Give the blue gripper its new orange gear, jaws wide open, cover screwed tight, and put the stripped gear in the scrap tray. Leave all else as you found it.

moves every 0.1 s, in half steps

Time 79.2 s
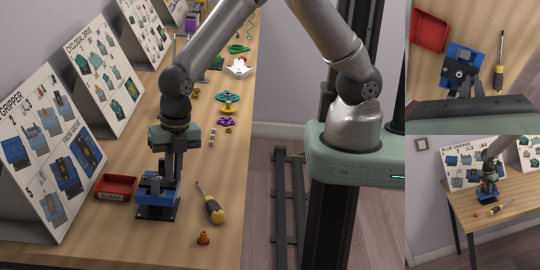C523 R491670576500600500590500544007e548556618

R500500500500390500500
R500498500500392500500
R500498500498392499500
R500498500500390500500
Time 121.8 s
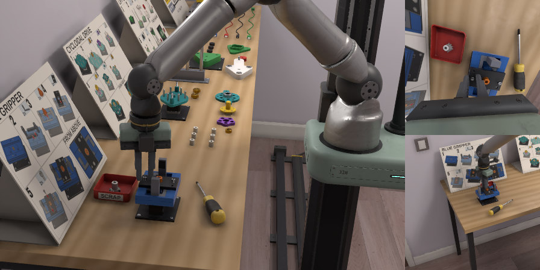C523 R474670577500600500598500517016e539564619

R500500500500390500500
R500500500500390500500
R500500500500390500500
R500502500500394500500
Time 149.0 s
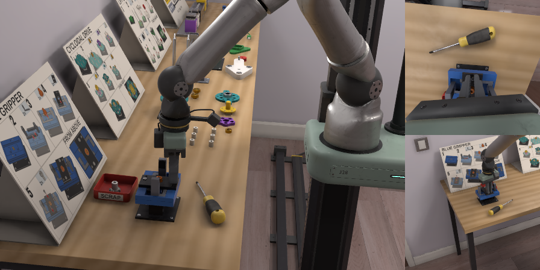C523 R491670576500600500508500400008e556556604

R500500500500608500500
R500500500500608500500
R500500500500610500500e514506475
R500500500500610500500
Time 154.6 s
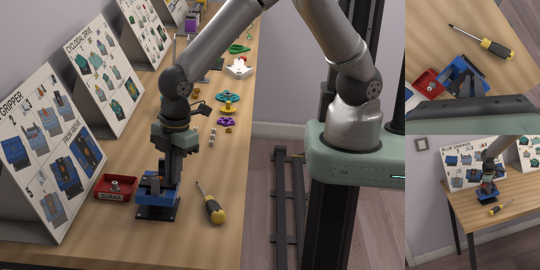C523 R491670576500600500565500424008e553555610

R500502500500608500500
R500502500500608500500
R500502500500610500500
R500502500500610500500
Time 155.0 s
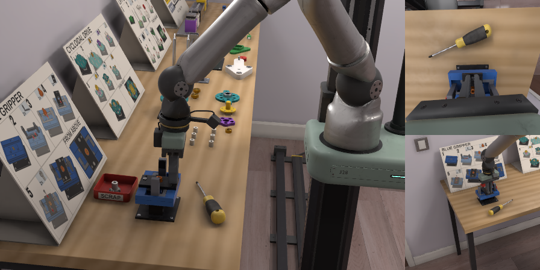C523 R491670576500600500497500400008e557556603

R500502500500608500500
R500502500500608500500
R500502500500610500500
R500502500500610500500
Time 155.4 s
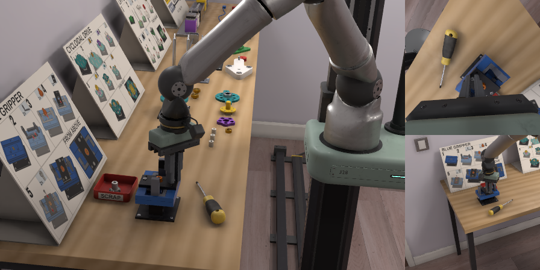C523 R491670576500600500418500443008e560557596

R500502500500608500500e513510473
R500502500500610500500
R500502500500610500500
R500502500500608500500
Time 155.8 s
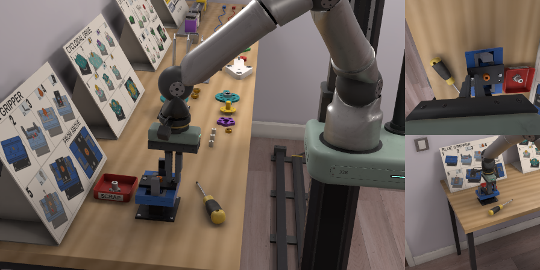C523 R491670576500600500403500523008e564560590

R500502500500600500500
R500502500500564500500
R500502500500522500500
hold
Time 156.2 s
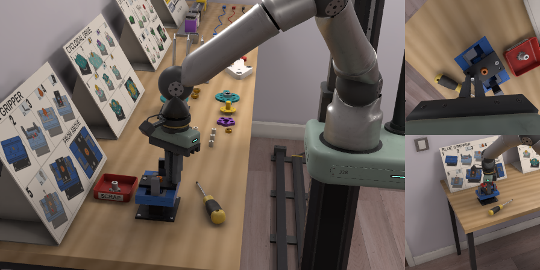C523 R491670576500600500419500558008e566562585

hold
R500502500500484500510
R500502500500464500508
R500500500500432500500
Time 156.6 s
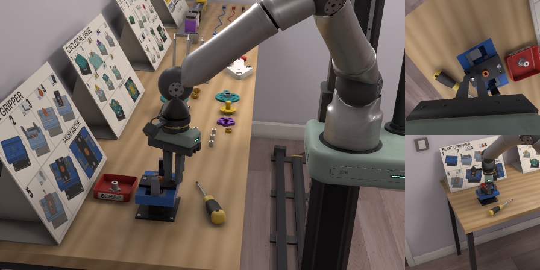C523 R491671576500600500409500541016e565561586

R500500500500404500500
R500500500500392500500
R500500500500390500500
R500498500500392500500
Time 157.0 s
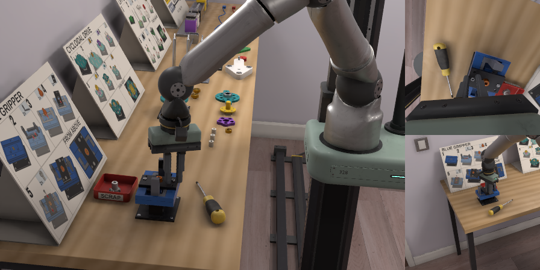C523 R491671576500600500408500462016e562559593

R500498500500390500500
R500500500500390500500
R500500500500392500500
R500500500500392500500
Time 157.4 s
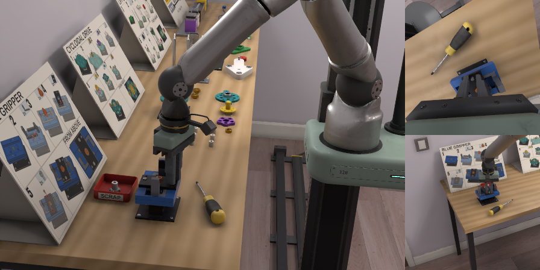C523 R491670576500600500466500406016e559556600

R500500500500390500500
R500500500500390500500
R500500500500392500500
R500500500500392500500e480498535
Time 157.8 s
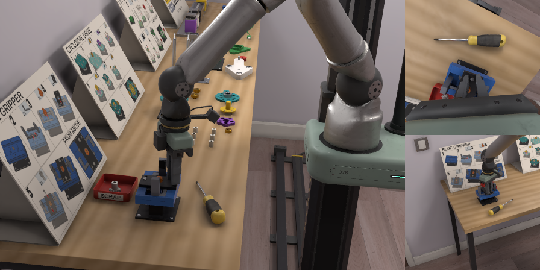C523 R491671576500600500547500412016e555555606

R500500500500390500500
R500500500500390500500
R500500500500392500500
R500500500501392498500
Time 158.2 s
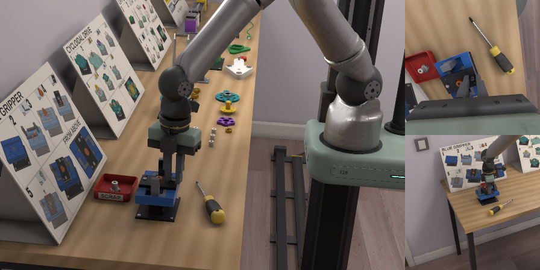C523 R491670576500600500597500476016e551555613

R500500500500390500500
R500500500500390500500
R500500500500392500500
R500500500500392500500
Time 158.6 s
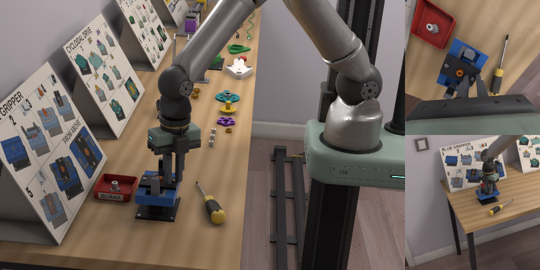C523 R491670576500600500583500556016e547556619

R500500500500390500500
R500500500500390500500
R500500500500394500500
R500500500500408500500
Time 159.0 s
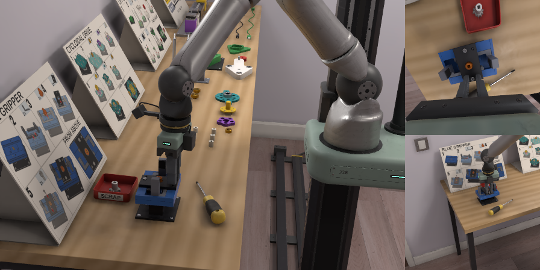C523 R491670576500600500517500599016e544558626

R500500500500426500484
R500500500500456500500
R500500500500492500500
R500500500500544500500e502498494
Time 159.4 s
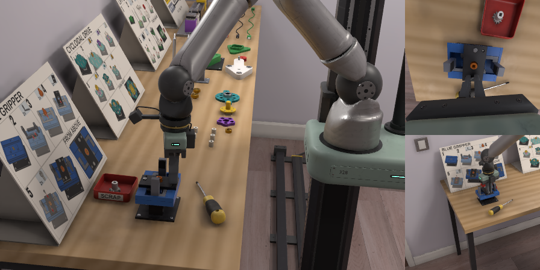C523 R491670576500600500496500600007e542559628

R500502500498588499500
R500502500500606500500
R500502500500610500500
R500502500500610500500
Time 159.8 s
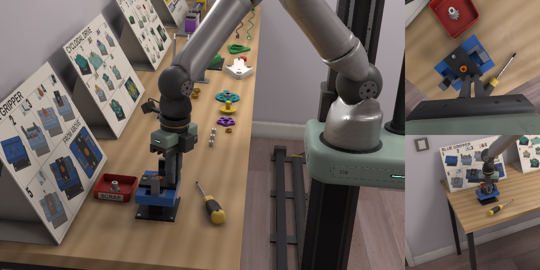C523 R491670576500600500569500572007e545557623

R500502500500610500500
R500502500500610500500
R500502500500610500500
R500502500500608500500
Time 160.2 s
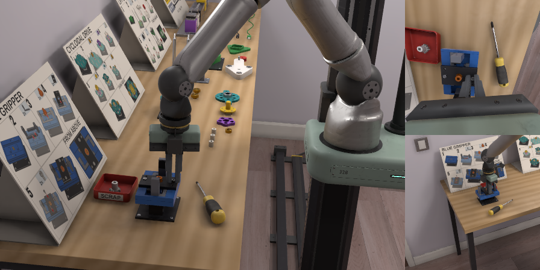C523 R491670576500600500600500507008e549555616

R500502500501608498500
R500502500501610498500
R500502500500610500500
R500502500500608500500
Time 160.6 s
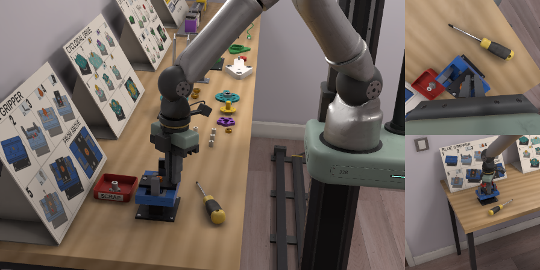C523 R491670576500600500565500424008e553555610

R500502500500608500500
R500502500500610500500
R500502500500610500500
R500502500500610500500
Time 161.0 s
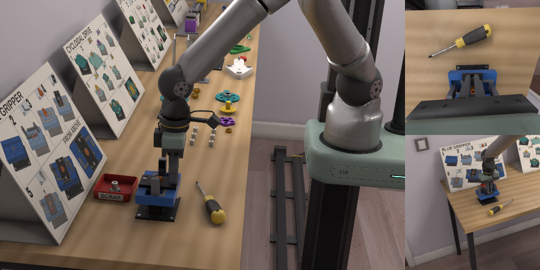C523 R491670576500600500497500400008e557556603

R500502500500608500500
R500502500501608498500e512508475
R500502500501610498500
R500502500500610500500
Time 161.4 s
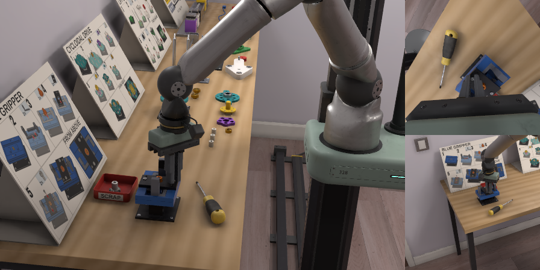C523 R491670576500600499418500443008e560557597

R500502500502608501500
R500502500502610501500
R500502500502610501500
R500502500500608500500
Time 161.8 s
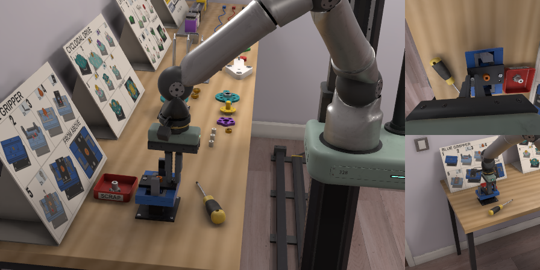C523 R491671576500600500401500513008e564560589

R500502500500602500500
R500502500500564500500
hold
hold
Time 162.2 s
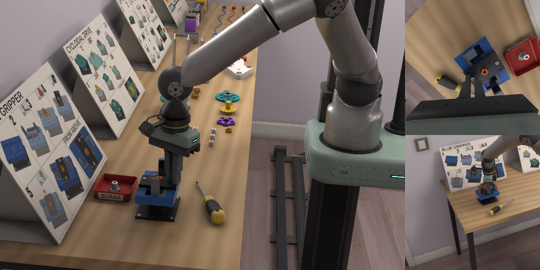C523 R491671576500600500419500558008e566562585

hold
R500502500500484500510
R500502500500464500508
R500500500500432500500
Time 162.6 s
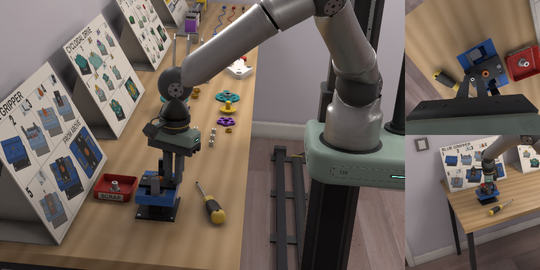C523 R491671576500600500409500541016e565562586

R500500500500404500500
R500500500500392500500
R500500500500390500500
R500498500500390500500
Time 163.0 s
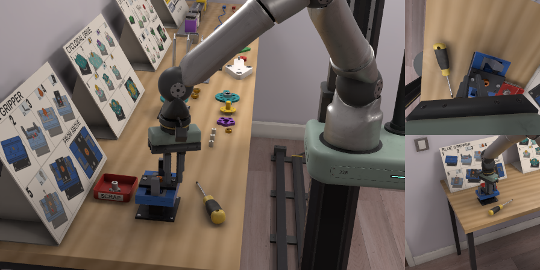C523 R491671576500600500404500472016e562559592

R500498500500392500500
R500500500500392500500
R500502500500390500500
R500500500500390500500
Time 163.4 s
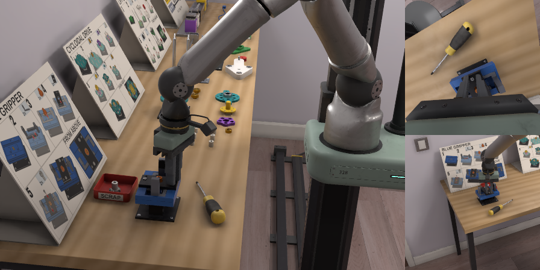C523 R491671576500600500467500406016e559557599

R500500500500392500500e479492537
R500500500501392498500
R499500502501390498500
R500500500498390499500
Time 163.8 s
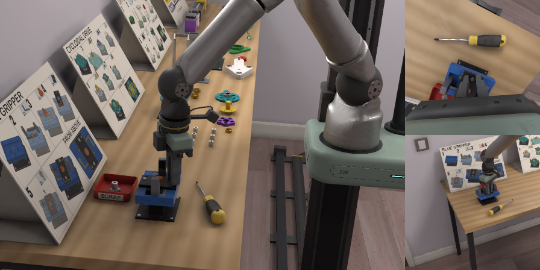C523 R491671576500600500548500412016e554556607

R500498500498392499500
R500498500500392500500
R501500498500392500500
R500502500500390500500
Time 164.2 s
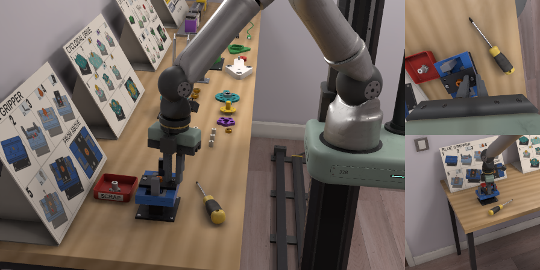C523 R491671576500600500597500476016e551555613

R499500502500390500500
R500500500500392500500
R500500500500392500500
R500500500500390500500
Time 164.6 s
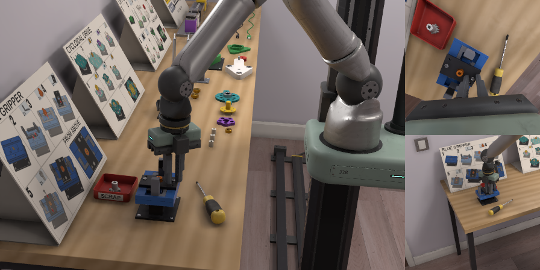C523 R491671576500600500583500556016e547556619

R500500500500390500500
R500502500500390500500
R500500500500394500500
R500500500500408500500
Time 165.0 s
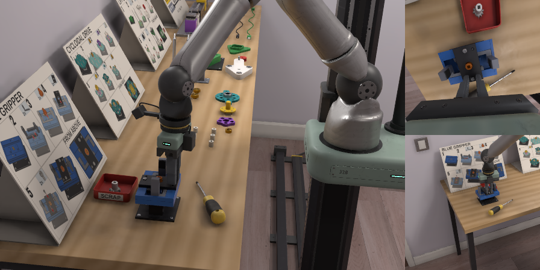C523 R491670576500600500517500599016e544558626

R500500500498426499484
R500500500498456499500e488508519
R500500500500492500500
R500500500500544500500
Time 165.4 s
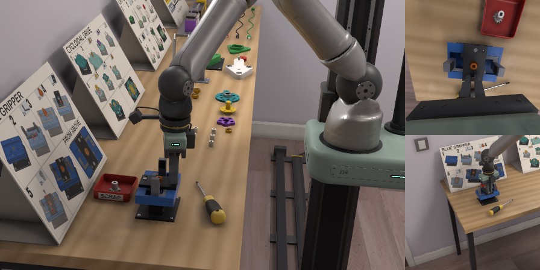C523 R491671576500600500491500600008e542559629

R500500500500588500500
R500500500500608500500
R500500500500610500500
R500500500503610499500
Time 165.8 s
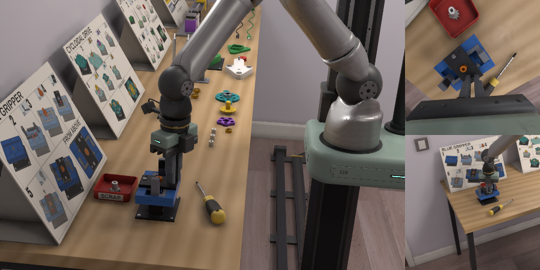C523 R491671576500600500569500572008e545557623

R500500500503610499500
R500500500500608500500
R500500500500608500500
R500500500500610500500
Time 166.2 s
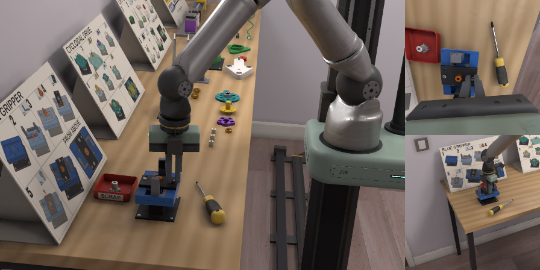C523 R491671576500600500600500497008e549556616

R500500500500610500500
R500500500500608500500
R500500500502608501500e514500475
R500500500500610500500
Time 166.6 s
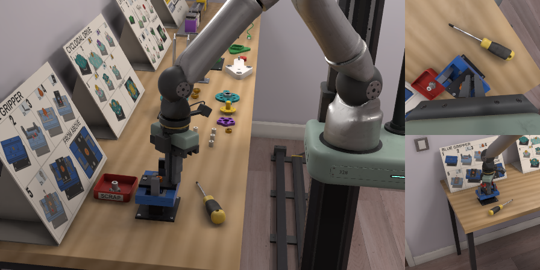C523 R491671576500600500565500424008e553555610

R500500500500610500500
R500500500500608500500
R500500500500608500500
R500500500500610500500
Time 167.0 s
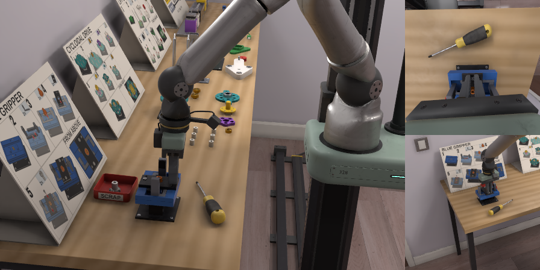C523 R491671576500600500498500400008e556556604

R500500500500610500500
R500500500500610500500
R500500500500610500500
R500500500500608500500
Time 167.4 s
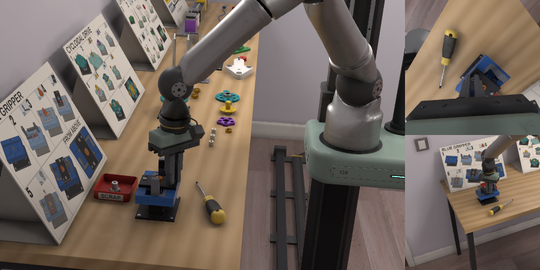C523 R491671576500600500418500443008e560557597

R500500500500608500500
R500500500500610500500
R500500500501610498500
R500500500501608498500
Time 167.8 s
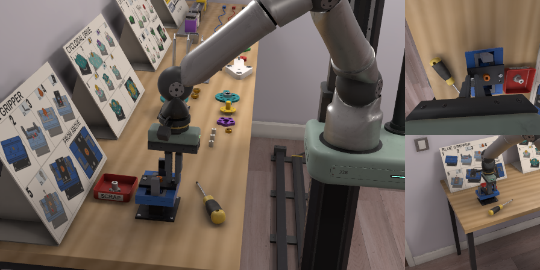C523 R491671576500600499403501523008e564560589

R500500500502602501500
R500500500502564501500
hold
hold
